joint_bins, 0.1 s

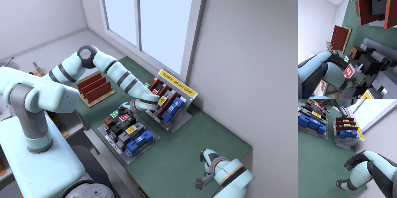R joints 73 114 -54 111 -68 67 128, 459 -366 151, 0 0 -100, 67 74 0, 37, tips 12 14 104, 18 64 105, 3 65 105. L joints 131 24 -106 87 -98 136 -75, 401 27 83, -43 2 -90, -3 -100 -1, 23, tips 13 -21 104, 17 -57 105, 4 -57 106. Torso joints 155. Base. Camera 145 -424 803, 44 49 -76, 74 -67 0

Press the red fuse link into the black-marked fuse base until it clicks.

128 128 128 128 128 128 128 117 128 128 128 128 128 128 128 128 128 127 131 133 138 124 121 148 27 128 128 128 128 128 128 128 128 128 128 128 128 128
